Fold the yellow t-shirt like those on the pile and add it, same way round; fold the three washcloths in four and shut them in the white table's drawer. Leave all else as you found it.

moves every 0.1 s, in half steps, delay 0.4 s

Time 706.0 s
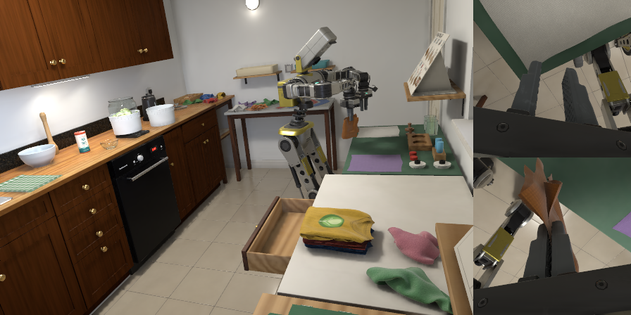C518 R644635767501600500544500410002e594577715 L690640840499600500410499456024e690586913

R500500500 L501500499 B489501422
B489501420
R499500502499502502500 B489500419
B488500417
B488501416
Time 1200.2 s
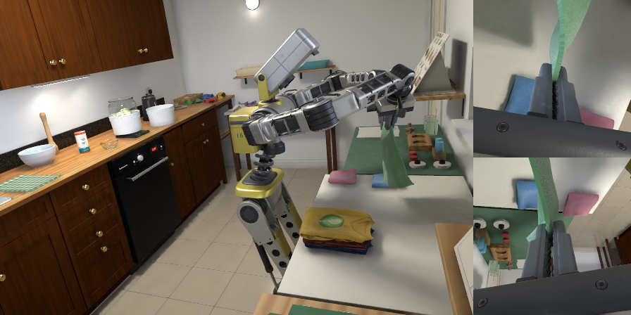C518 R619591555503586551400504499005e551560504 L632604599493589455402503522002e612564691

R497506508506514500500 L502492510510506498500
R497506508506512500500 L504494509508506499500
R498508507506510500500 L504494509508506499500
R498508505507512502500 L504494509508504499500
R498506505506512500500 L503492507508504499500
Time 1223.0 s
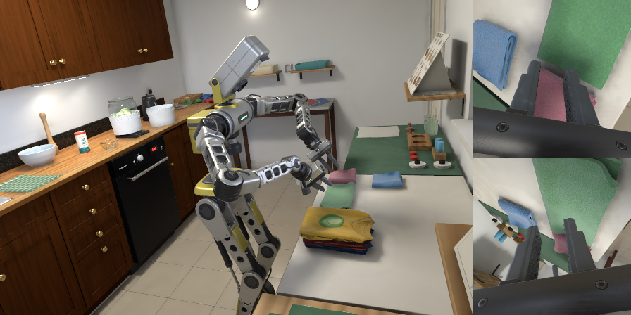C518 R567649576565567536425562520026e475607510 L587652626552578465423560520025e565588713

R483478472490492512500 L493496481500480513500
R484478470490490512500 L494496479500480513500
R483478466488490513500 L494498479501478515510
R480476465486488514500 L493498477501476515500
R480476465486488514500e500468494 L493498475502474516500
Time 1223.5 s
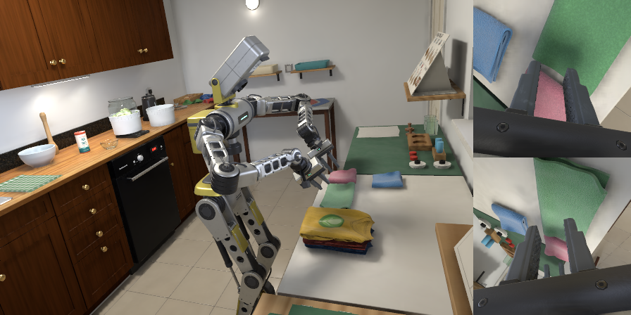C518 R563644570557575535419557511026e474600507 L586651622549583474416553509025e568588706

R482478462486488514500 L491498471502474516500
R479482461485488516500 L491498469502472516500
R479484461484486515500 L490500467503472518500
R482484462483484511500 L489500466503472518500e504500449
R481486460484482508500 L489502464501470515500e502500444
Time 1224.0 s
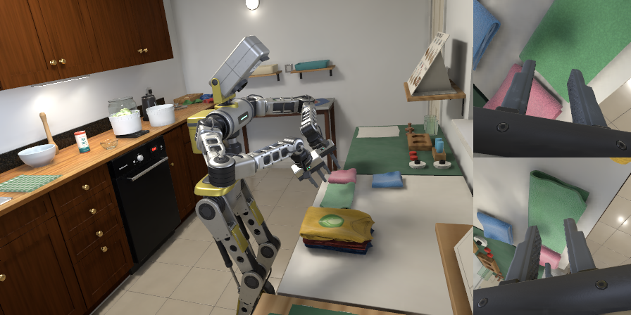C518 R557638561544585531412547496026e473592505 L584650616542590485409541490035e571588695

R481488460483480506500 L490502461500468511510
R482488462482480504500 L488506457497466510500
R482488464482480504500 L488510456496466508500
R482488464482482504500 L488512456498468507500
R484490463482482504500 L487512454499468509500
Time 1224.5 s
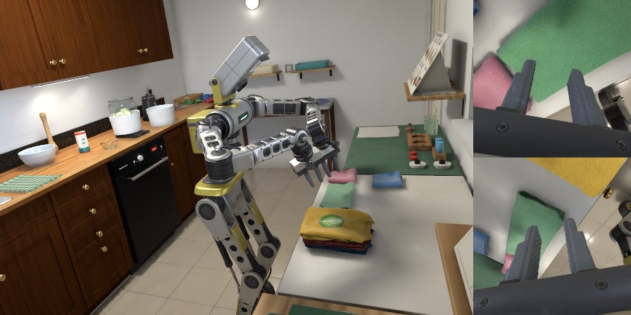C518 R552633551530593522409534477026e472587504 L581650607529596497410527466035e572589680

R485492465485482506500 L488516456499470509500
R486492467485482506500 L490518457498472507500
R486492469484484504500 L491518459498472507500
R487494471486484503500 L490520463498474507509
R486496475489486504500 L492520467498476505500
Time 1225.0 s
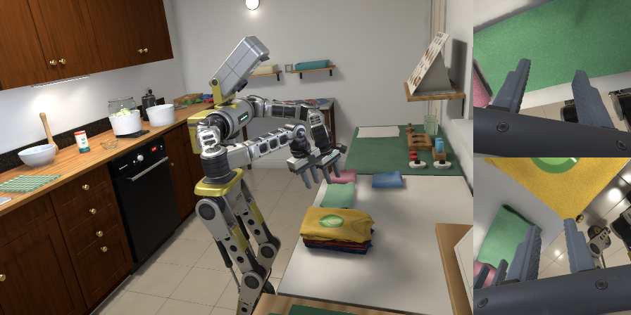C518 R547630540522597512414525456026e469584504 L578653595521598504423519439045e570593665

R489496476489486504500 L493518471498476505500
R490496478489488504500 L495518474498478505500
R492496479488488502500 L496518478498482505500
R494498483490490502500 L497518482500486504500
R494498485493492503500 L498520484499488503500
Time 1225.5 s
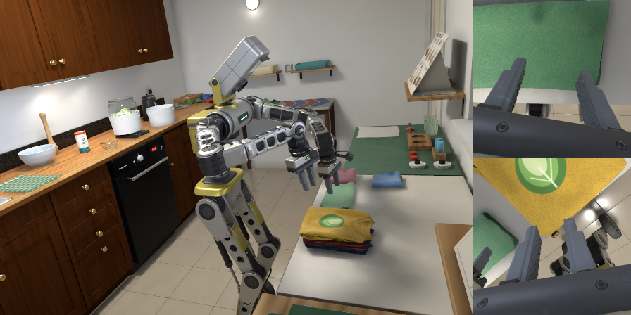C518 R543628532517599502421515440026e467583503 L575658584513599507440513421054e564597652

R494498485493492503500 L497522486499488503500
R495500487494492502500 L498524490499490503500
R494500489494494502500 L498524490499492503500
R496500491494494502500 L499522492500494500500
R497500493 L500520494500494500500
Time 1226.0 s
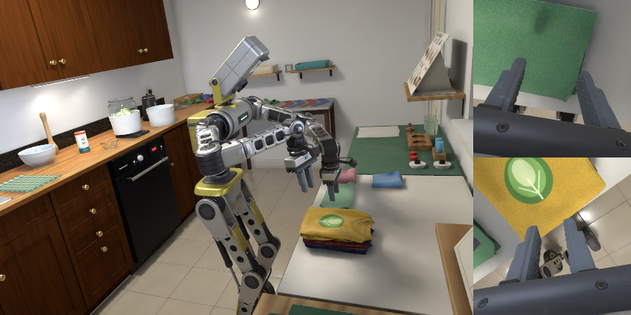C518 R541628527514599494428507431026e466582503 L574663578507599508454510412054e560600645

R497500493496496500500 L500518494501494502500
R498500494496496500500 L500516494501494502500
R498500494498496501500 L500514494498496501500
hold
L500504500
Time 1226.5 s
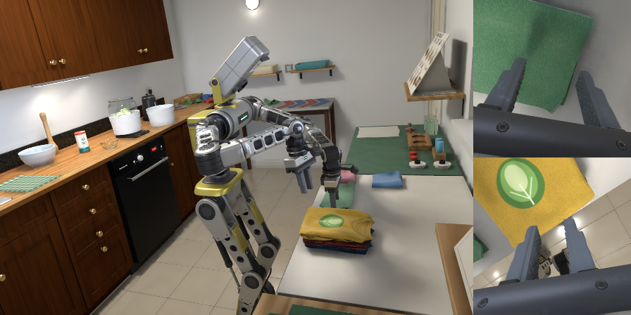C518 R539627524513599490432502427026e465582503 L573669576505600508461509408054e557603641

hold
L500500500
hold
hold
hold
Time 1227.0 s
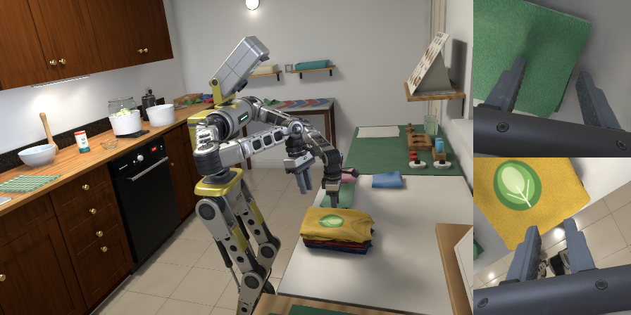C518 R539627523513598489434500425026e465582503 L573672575503600508463508407054e555604640

R498500501
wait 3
L500502500
L500504500
L500508500
L500508500
L500508500
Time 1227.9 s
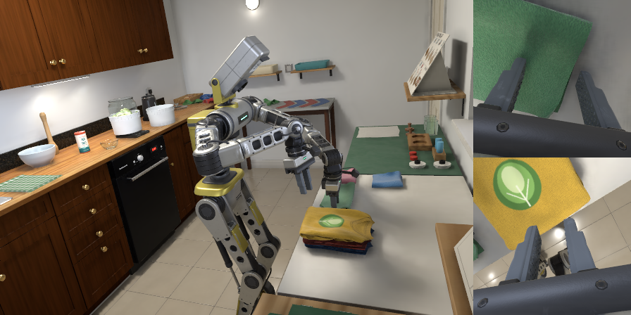C518 R539627523513599489434500425026e465582503 L573672575504600508463508407054e555604640

L501508502
L501508502
L501510502
hold
hold
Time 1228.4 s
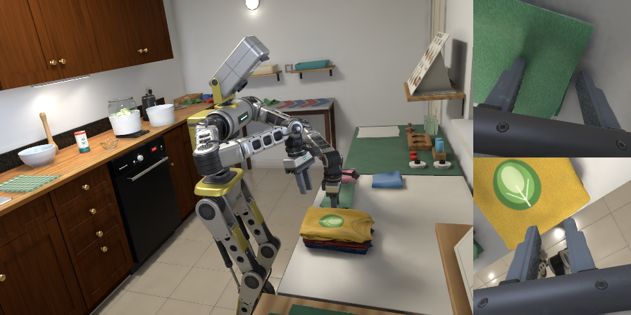C518 R539627523513599489434500425026e465582503 L573674575504600508463509407054e554605639

L501508502501500502496
L501508504503500501500
L501508504502500499495
L502508506504500499500
L501506508502500499496
L502506510504500499500
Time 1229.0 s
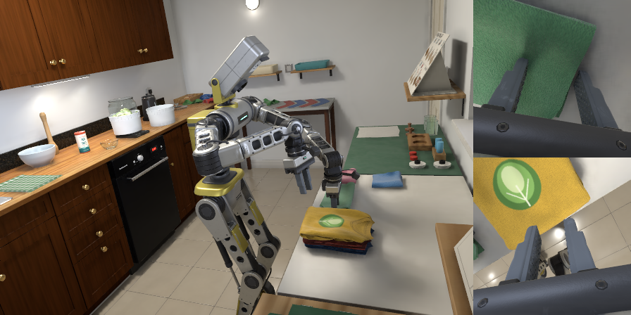C518 R539627523513598489434500425026e465582503 L573674575503600508463509407050e554605639

L503508507504500499495
L503508507
L503506507504500499495
L504506511506498500500
L504506509506498500496
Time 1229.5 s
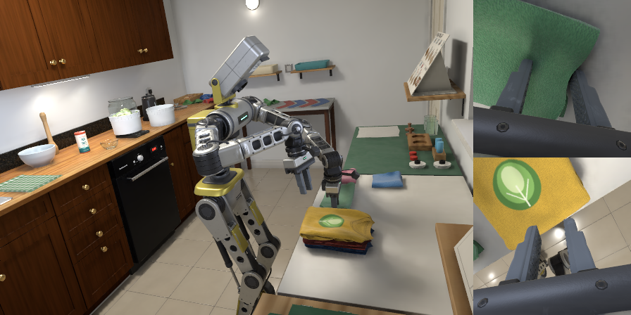C518 R539627523513599489434500425026e465582503 L574674576505599510463511408041e554605639

L504508509507500497500
L504506509507500497495
L504508511507500497500
L504508509506500498494
L504508511
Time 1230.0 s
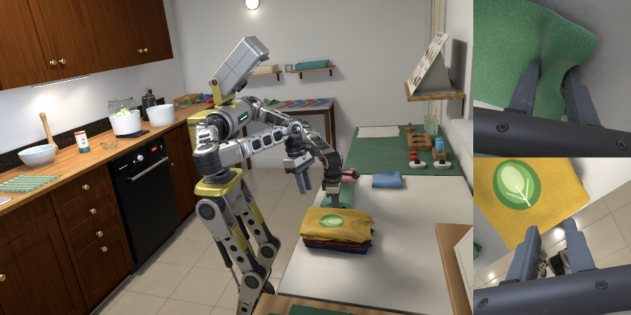C518 R539627523513598489434501425026e465582503 L574674577505599514464515408027e553605638

L504506509502500499495
L504508509
L504508509503500501492
L504508509503500501492
L502510506500500500495
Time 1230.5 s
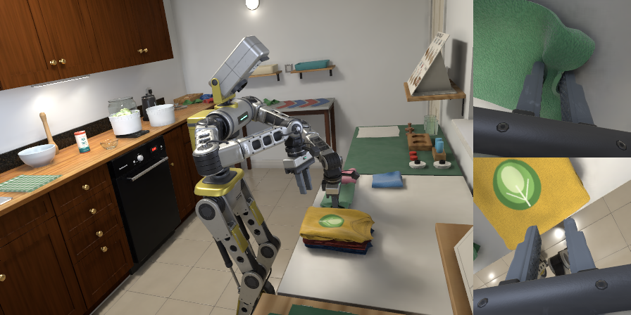C518 R539627523513598489434501425026e465582503 L575674579508598519464520409015e552604636

L502508506500500500495
L501508504500500500495
L501508504
hold
hold
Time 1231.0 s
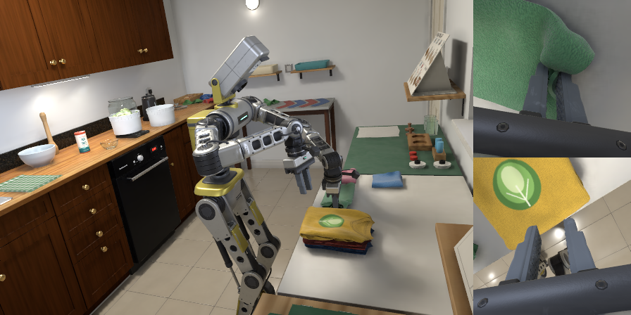C518 R538627523513598489434501425026e465582503 L575674580508598519464520409009e553604637

L502502506
L502496506499498503500
L503490507
L503484507496500501500
L503480507496500501500
L505480509496498501500
L504478511494498502500
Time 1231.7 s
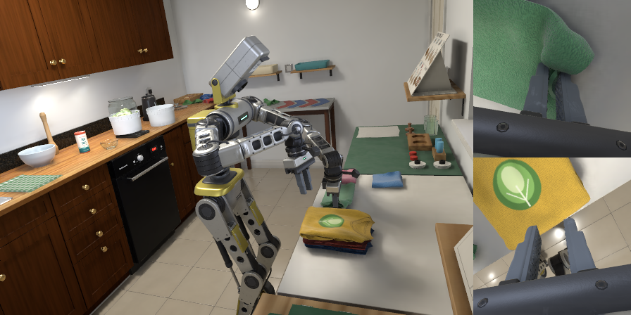C518 R539627523513599489434500425026e465582503 L575673580507598518464519409009e554604639

L505476513491500505500
R501500502498500501500 L507476519491500505500
L509476524491500504500
R500500500 L510476526489500504500
L511476528489500504500
